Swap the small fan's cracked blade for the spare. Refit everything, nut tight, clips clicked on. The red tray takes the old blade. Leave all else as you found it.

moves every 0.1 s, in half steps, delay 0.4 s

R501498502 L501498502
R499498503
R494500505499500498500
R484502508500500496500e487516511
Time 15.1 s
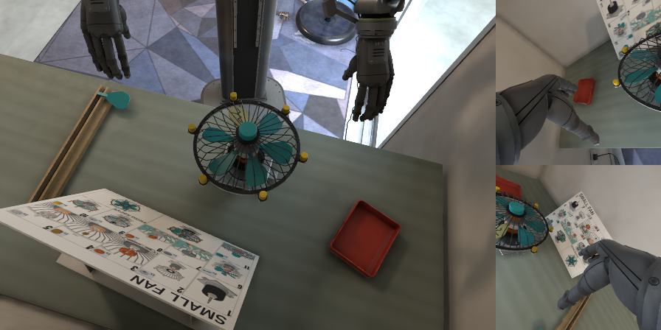C565 R447606355500600500511500401081t513490603i518589604m503590605r489590602l476588586e397561437 L557616341500600500489500599081t513510603i518411604m503410605r489410602l476412586e612568415

R472504511500500491500e478528519
R462508514501498484500e470544526
R457514516501496479500e461562530
R460524519501490475500e458580527
R473534518501484470500e457596521
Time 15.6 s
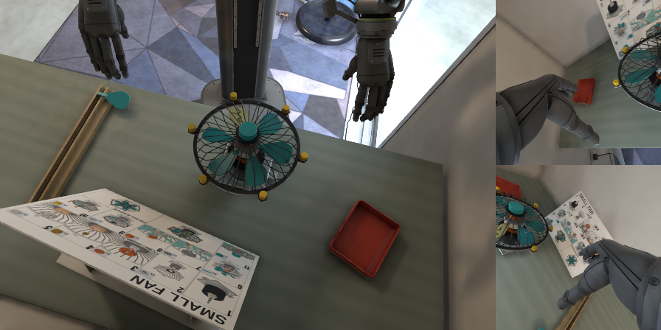C565 R445606355502600500511500401081t513490603i518589604m503590605r489590602l476588586e395564439 L557616341500600500489500599081t513510603i518411604m503410605r489410602l476412586e612568415

R494542516500474464500e461610508
R523546511500464462500e468622489
R557546508497454461500e477628467
R593542504493442463500e492634437
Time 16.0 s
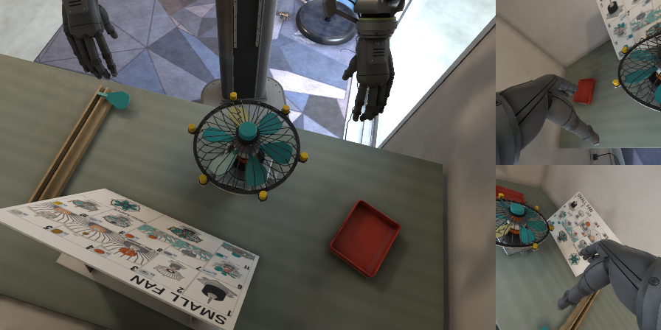C565 R439609358514599501514499401081t513490603i518589604m503590605r489590602l476588586e390572443 L557616341500600500489500599081t513510603i518411604m503410605r489410602l476412586e612568415

R629532504488430466500e510624411 Le497498499
R659518508481420469500e528606387
R684502518475412476500e548578366
R700488532472406484500e563544354
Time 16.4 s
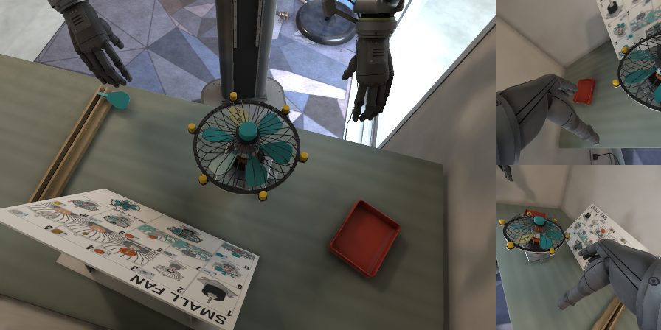C565 R446617359537593506537492408081t513490603i518589604m503590605r489590602l476588586e384597440 L557616341500600500489500599081t513510603i518411604m503410605r489410602l476412586e612568415

R702482551468404493500e582508347
R694480566465404501500e591474354
R675484578463408511500e598446368 Le499502498
R651492583464414517500e601424387 Le498500496
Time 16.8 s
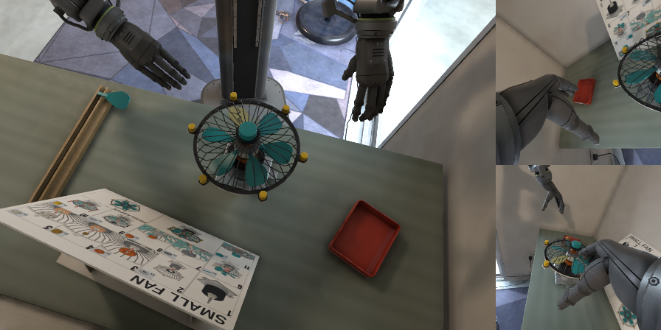C565 R474619361545588516573474437081t513490603i518589604m503590605r489590602l476588586e390612420 L557616341500600500489500599081t513510603i518411604m503410605r489410602l476412586e612568415

R626502581464422522500e598410408
R599512577466432525500e593404431
R574520566468440526500e589400450
R552522553473450526500e577408467
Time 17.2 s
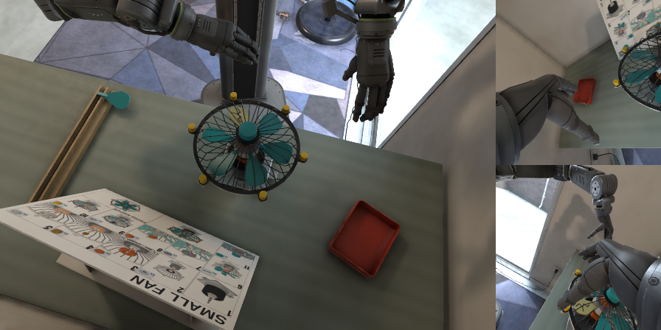C565 R504617373531593519595471489081t513490603i518589604m503590605r489590602l476588586e405605397 L557616341500600500489500599081t513510603i518411604m503410605r489410602l476412586e612568415

R534522539476460523500e565418482
R522518527481472520500e553434490
R511514519486480513500e536456496 L499500503
R505508511491490509500
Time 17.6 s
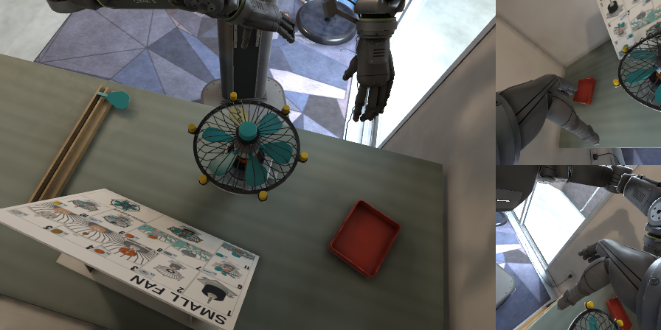C565 R518620384511599509595487529081t513490603i518589604m503590605r489590602l476588586e420589387 L557616341500600500489500599081t513510603i518411604m503410605r489410602l476412586e612568415

hold
R500500504498498501500
hold
hold
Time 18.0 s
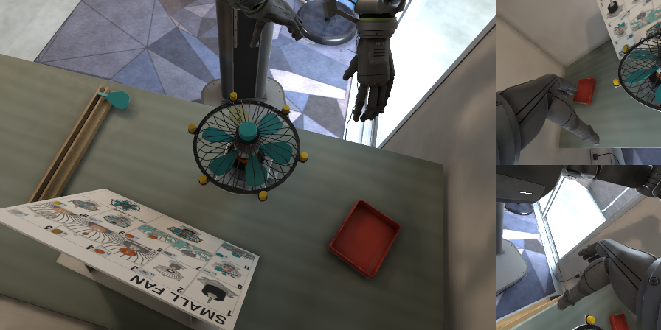C565 R521623387501600501590499543081t513490603i518589604m503590605r489590602l476588586e427580386 L557616341500600500489500599081t513510603i518411604m503410605r489410602l476412586e612568415

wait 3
L499498503
R499498503
hold
hold
B501500497
R499498503 B507502487
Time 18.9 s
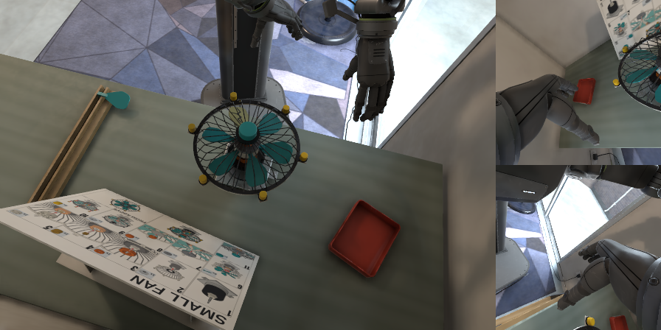C565 R521623387500600500590500544081t513490603i518589604m503590605r489590602l476588586e428580386 L557616341500600500489500599081t513510603i518411604m503410605r489410602l476412586e612568415

B516504471
B525506454
B531506441
B535507434
B536507432
B535507435
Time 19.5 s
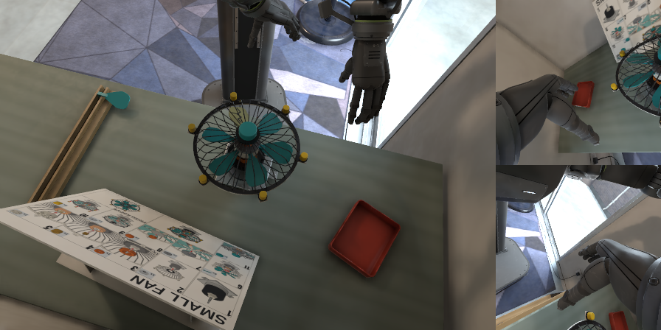C565 R517622384500600500592500539081t513490603i518589604m503590605r489590602l476588586e423580387 L551616335500600500495500600081t513510603i518411604m503410605r489410602l476412586e609568401

R499498507 B530506443
B523505456
B514503473
hold
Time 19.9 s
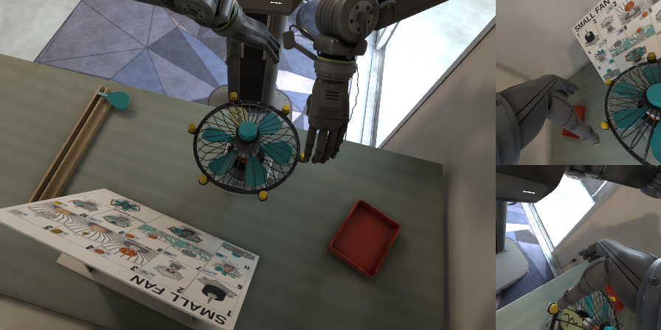C565 R503623368500600500598500520081t513490603i518589604m503590605r489590602l476588586e412580391 L528616314500600500514500599081t513510603i518411604m503410605r489410602l476412586e597568369

hold
hold
hold
hold
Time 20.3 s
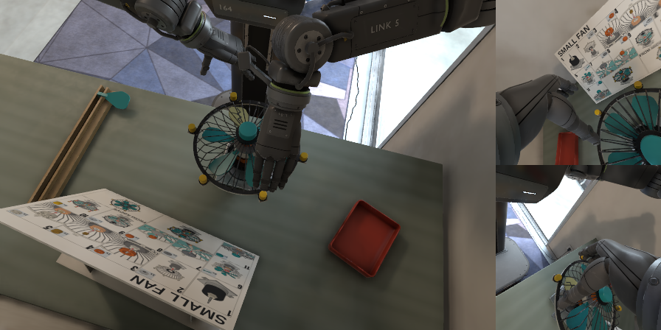C565 R494623361500600500600500509081t513490603i518589604m503590605r489590602l476588586e406579394 L512616305500600500525499597081t513510603i518411604m503410605r489410602l476412586e590568355

hold
hold
hold
hold
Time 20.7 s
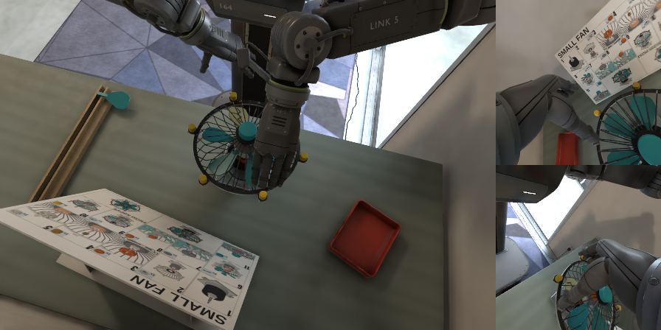C565 R494622362500600500600500509081t513490603i518589604m503590605r489590602l476588586e407580394 L512616306500600500525500597081t513510603i518411604m503410605r489410602l476412586e590568356

Lr500503501
Li501500500m501500500r500520500l501510505
Li502500500r501549484l504536503
Lm502500500r502551462l506553484
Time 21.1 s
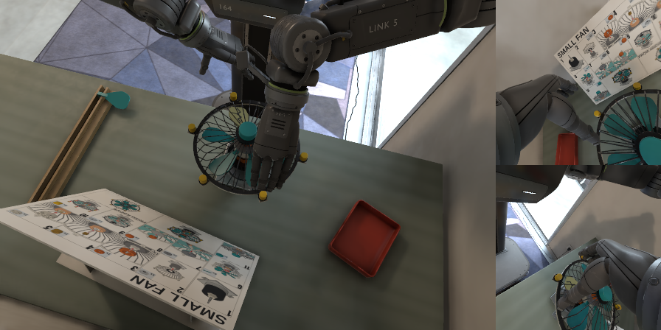C565 R494623362500600500600500509081t513490603i518589604m503590605r489590602l476588586e407580394 L512616306500600500525500597081t513510603i518411604m503410605r489410602l476412586e590568356

Lr502534457l505543462
Lr501511471l502519462
Lr501501490
Lr500500498l500499493
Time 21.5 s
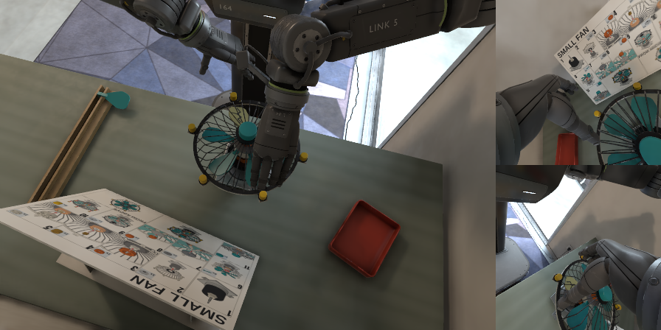C565 R494623362500600500600500509081t513490603i518589604m503590605r489590602l476588586e407580394 L512616306500600500525500597081t513510603i519411604m504410605r490446596l479436592e590568355

Lr500499496
Rr500497501
Ri501500500m501500500r500480500l501490505 Ll500500499
Ri502500500r501451484l504464503
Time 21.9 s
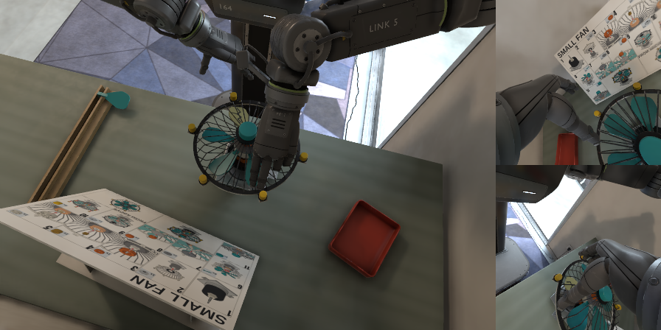C565 R494623362500600500600500509081t513490603i518589604m503590605r489590602l476588586e407580394 L512616306500600500525500597081t513511603i520411604m505410605r492467559l482467553e590568355

Rm502500500r502449462l506447484
Rr502466457l505457462
Rr501490469l502481462
hold
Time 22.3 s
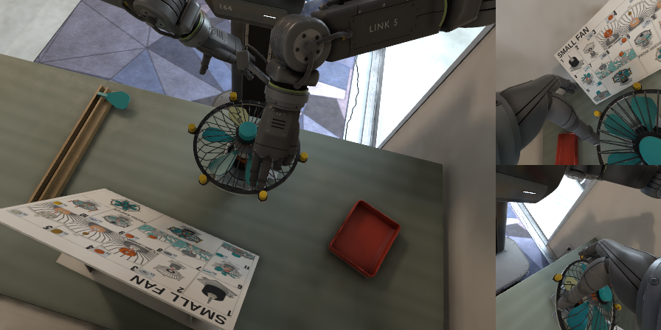C565 R494623362500600500600500509081t513490603i518589604m504590605r489577603l477583589e407580394 L512616306500600500525500597081t513511603i520411604m505410605r492466556l482467550e590568355

Rl500501493
R501504502t500503501i500493501m500496500r500500498 L501502502500504500500t500496501i500507501m500504500
R505516502t500509501i500488501m500491500 L502506499500514500500t500491501i500512501m500510500
R510532502t500511501i500486501m500488500 L503516496500530500500t500489501i500514501m500512500
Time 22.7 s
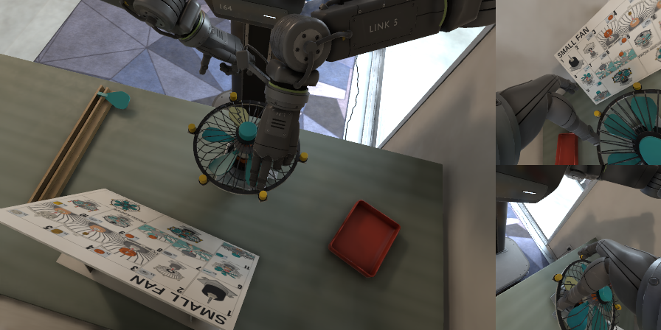C565 R494623362500600500600500509081t513490603i520589604m505590605r491533559l482532554e407580394 L512616306500600500525500597081t513511603i520411604m505410605r492466556l482467550e590568355

R517548503t500512500i500488500m500488500 L503526492500552500500t500487500i500512500m500512500
R521558501500502500500t500511500i500489500m500488500 L506536488500570500500t500488500i500511500m500512500
R519554502t500512500i500489500m500488500 L508544485498584501500t500488500i500511500m500512500
R514542502t500514500i500489500m500488500 L508548485499592503500t500487500i500511500m500512500e527566487
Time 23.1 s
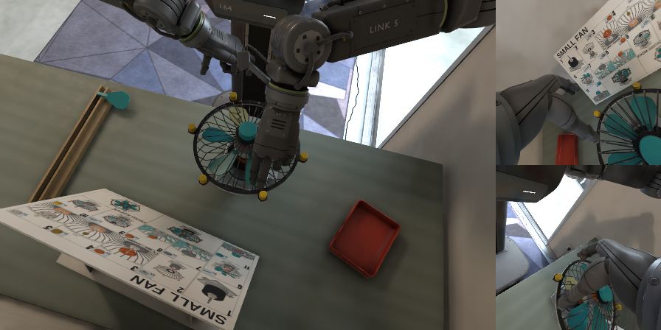C565 R494624362500600500600500509074t513495605i520580605m505584605r491533556l482533551e407580393 L512617306500600500529500596073t513505604i520420605m505417605r492466556l482467550e591570355

Rt500512500i500495500m500490500 L507550483498598501500t500490500i500505500m500507500e515566484
R504510503t500503500i500496500m500495500e505498496 L507548483498598501500t500497500i500504500m500505500e499566479
Rt500503500m500497500 L506546484498592501500t500497500m500504500
Rt500506499i500494499m500496499r500501499l500500499 L505540487499580503500t500494499i500505499m500504499
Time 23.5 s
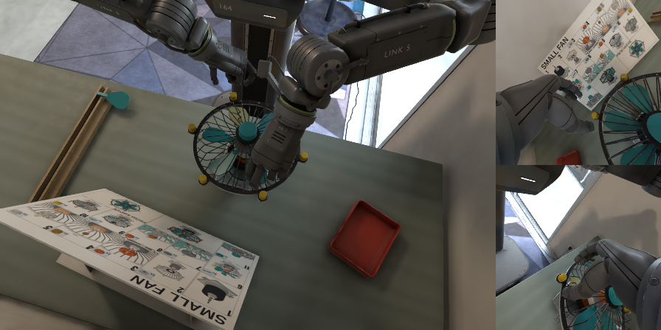C565 R497632362500600500600500509049t513507605i520567606m505570605r491533556l482533551e408583391 L513622304501600501559499581048t513492605i520433606m505430605r492466556l482467550e595576354

Rt499500500i500499500m500499500 L505532491499562503500t499500500i500501500m500501500
Rt500501500 L502522495498544501500t500499500
L502510499498526501500
hold
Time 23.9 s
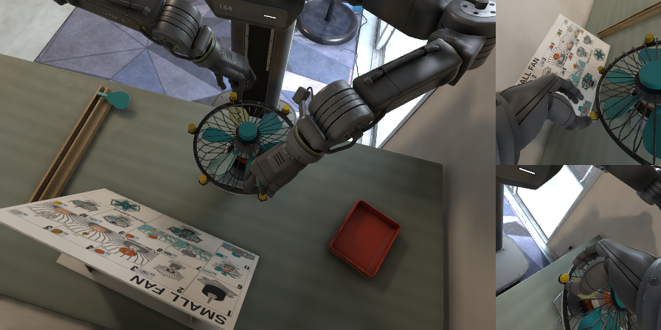C565 R498635362500600500600500508031t513517605i520560606m505561605r491533556l482533551e409583390 L514631300501600500594499533031t513483605i520440606m505439605r492466556l482467550e596589350

hold
hold
hold
hold
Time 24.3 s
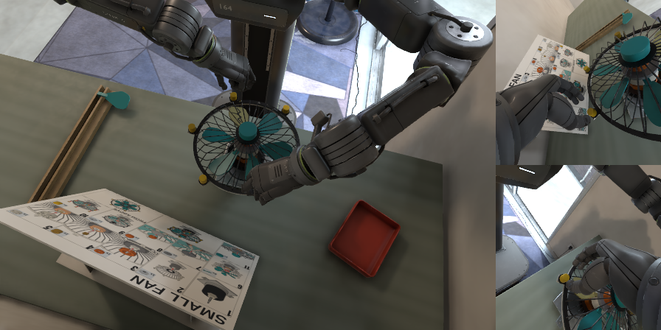C565 R498635362500600500600500508028t513519604i520559606m505560605r491534555l482533550e409583390 L515635299500600500600500509029t513481604i520441606m505440605r492466556l482467550e593594348

hold
hold
L499500503
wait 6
L500496504
hold
hold
hold
R499510503 L497510504
R499522503 L496522502
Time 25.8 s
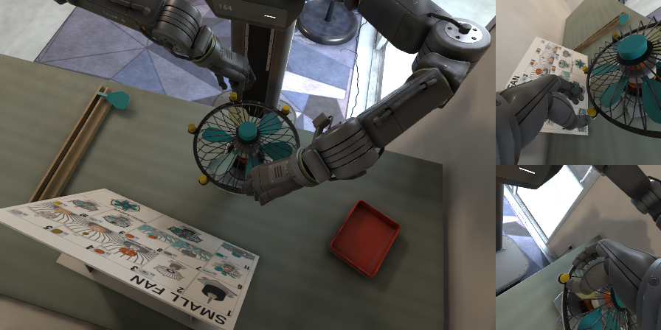C565 R498635362500600500600500508028t513519604i520559606m505560605r491534555l482533550e409583390 L515635299500600500600500508028t513481604i520441606m505440605r492466556l482467550e593594348

R499532503 L496534502
R499534503 L496536502
R498532501 L498534501
R499528503 L499528503e496510497
